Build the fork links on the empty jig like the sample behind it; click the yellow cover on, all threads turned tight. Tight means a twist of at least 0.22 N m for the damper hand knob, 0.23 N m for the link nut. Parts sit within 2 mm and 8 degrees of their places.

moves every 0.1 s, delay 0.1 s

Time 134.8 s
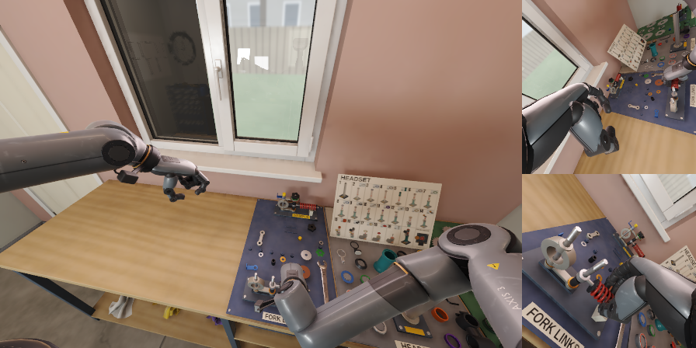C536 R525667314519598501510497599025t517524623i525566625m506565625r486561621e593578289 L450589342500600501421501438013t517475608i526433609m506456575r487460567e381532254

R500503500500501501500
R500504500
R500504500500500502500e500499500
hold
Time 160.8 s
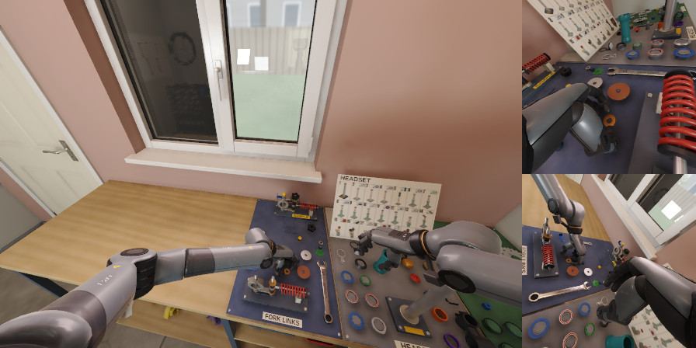C536 R582630319499600501447499585039t517519624i526574625m506575625r485574621e625538227 L526688337512594468417492445012t517474607i526434609m506456574r487460567e427608298

Li500504500
Lt500501500i500501500
Lt501498499i500504498m500500498r500500498
Lt501495498i500506497m500500497r500500497
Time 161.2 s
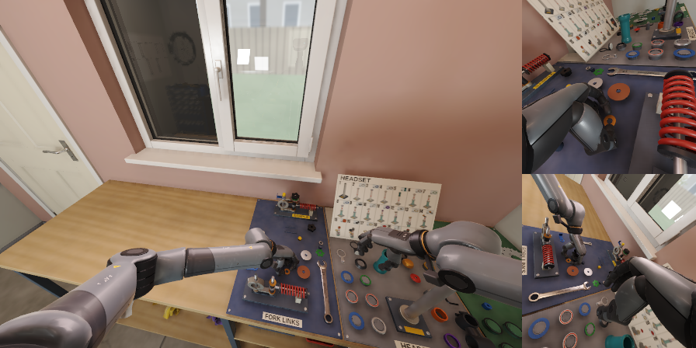C536 R582630319499600501447499585039t517519624i526574625m506575625r485574621e625538227 L526688337513594468417493445008t517471608i525437609m506456574r487460567e427608298

hold
Lt501493498i500507497m500500497r500500497
Lm500500497r500500497
Lm500500497
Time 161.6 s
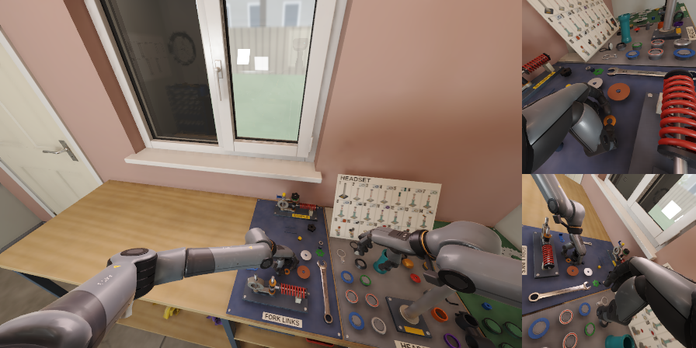C536 R582630319499600501447499585039t517519624i526574625m506575625r485574621e625538227 L526688337512594468417492445008t517471607i525437609m506456571r487460564e427608298

Lm500500497r500500497
hold
L499495500m500500497r500500497
L499485499
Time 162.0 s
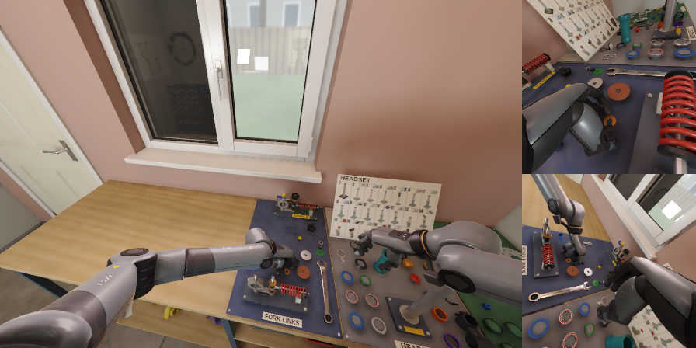C536 R582630319499600501447499585039t517519624i526574625m506575625r485574621e625538226 L526688337512594468417492445008t517471607i525437609m506456567r487459560e427608298

L496472498500499500500t501494498i499506497m500500497r500499498e484489504
L490461495500497500500t501497499i500504499m500499498e475485502
L484455491500496500500m500499499r500498499
L478455487499495500500t502496498i500504498
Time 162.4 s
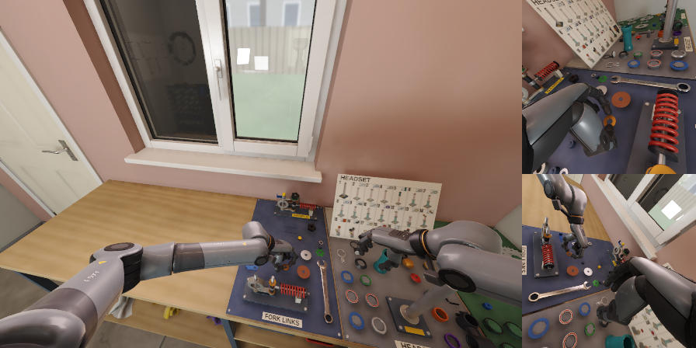C536 R582630319499600501447499585039t517519624i526574625m506575625r485574621e624538226 L523675336513594469419493442008t517471608i525438609m506456564r487459558e420604298

L472458484499494500500i500505497
L469461482500494500500t501494498
L466466480500494500500i500506497m500500499
L464472479499495500500t501493497r500500499
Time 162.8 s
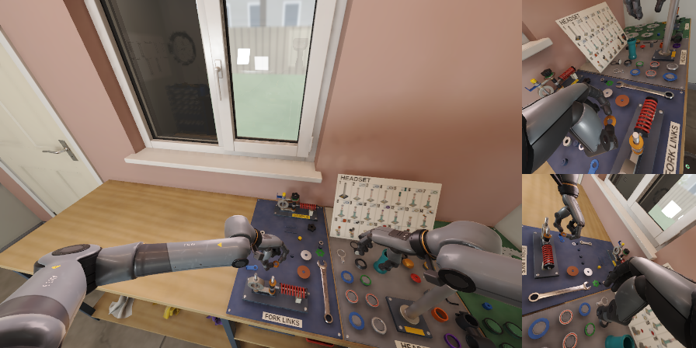C536 R582630319499600501447499585039t517519624i526574625m506575625r485574621e625538226 L511657329516594471424493435009t517472608i525438609m506455564r486457557e405597293

L466481480499496500500
L471492483t502492497i500507497
L479503488500499500500
L488511494t502493498
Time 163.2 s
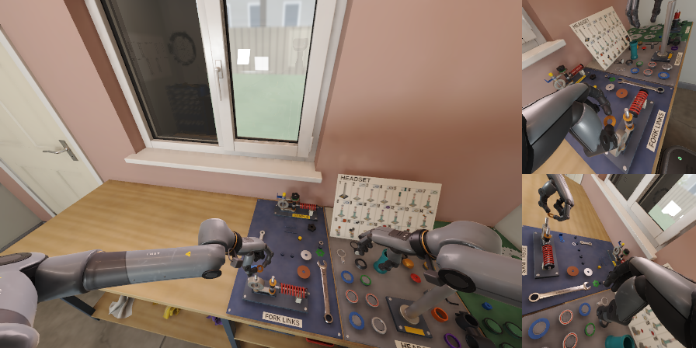C536 R582630319499600501447499585039t517519624i526574625m506575625r485574621e625538226 L497650321518594472428493431008t517471608i525438609m506455563r486457556e391588283

L494512497t502496499i500504498
Lm500500501r500500501
Lm500500502r500500502
hold
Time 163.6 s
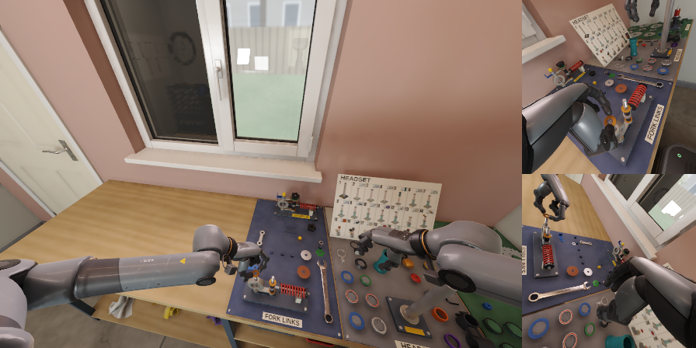C536 R582630319499600501447499585039t517519624i526574625m506575625r485574621e625538226 L495654320518594472428493431009t517472608i525438609m506455564r486457557e388588280

Lm500500502r500501502
L500501500499500500500
L501502501498500499500
L501502501
L500503501499500500500
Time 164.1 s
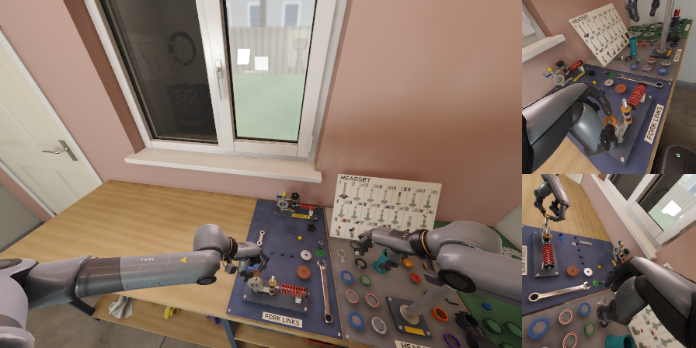C536 R582630319499600501447499585039t517519624i526574625m506575625r485574621e625538226 L495654320518594471428493431009t518472608i525438609m506455566r487458559e389588280

L500504500
L500504500
hold
L500501500
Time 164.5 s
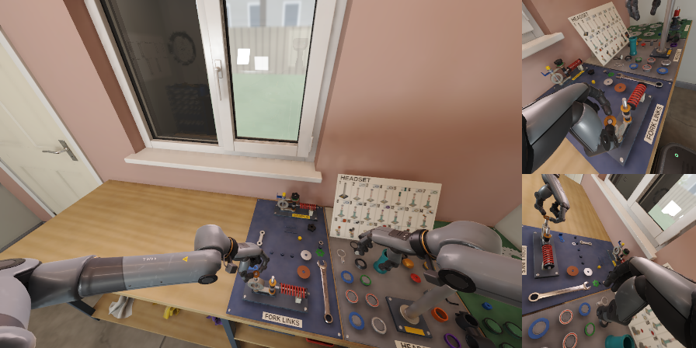C536 R582630319499600501447499585039t517519624i526574625m506575625r485574621e625538226 L495656320518594470428492431009t518472608i525438609m506455566r487458559e389589281

hold
hold
hold
L500506500
L500512499
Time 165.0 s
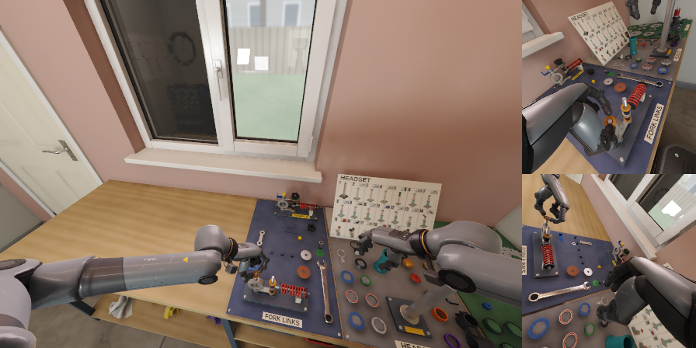C536 R582630319499600501447499585039t517519624i526574625m506575625r485574621e625538226 L495656320518594470428492431009t518472608i525438609m506455566r487458559e389589281

L500514500
L500514500
L500513499
L500512499
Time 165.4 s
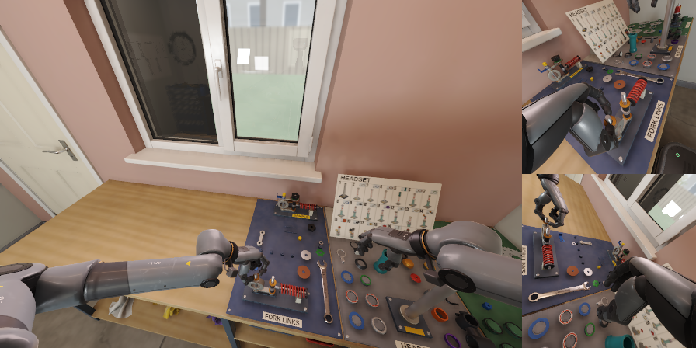C536 R582630319499600501447499585039t517519624i526574625m506575625r485574621e625538226 L495662320518594470428492432009t518472608i525438609m506455566r487458559e390592280

L500507500
hold
Lt500496498
hold
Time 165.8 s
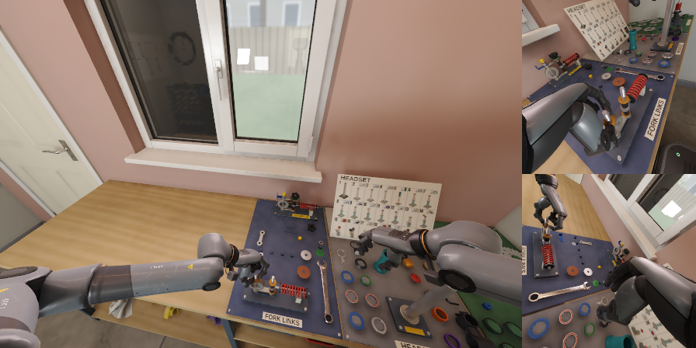C536 R582630319499600501447499585039t517519624i526574625m506575625r485574621e625538226 L495665320518594470428492432009t518472608i525438609m506455566r487458559e391594280

Lt500497499i500502499
Lt501499500i500501500
Lt501501500i500499500
Lt500502500i500498500
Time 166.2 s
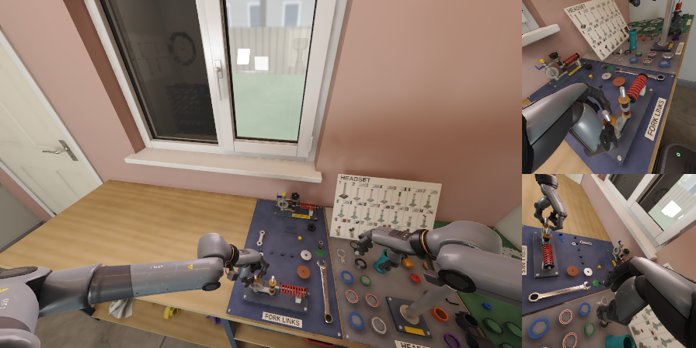C536 R582630319499600501447499585039t517519624i526574625m506575625r485574621e625538226 L495665320518594470428492431009t517472608i525438609m506455566r487458559e391594280

Lt500503500i500497500
Lt500502500i501496500m500501503r500501503
Lm500501505r500501505
Lm500500506r500501505
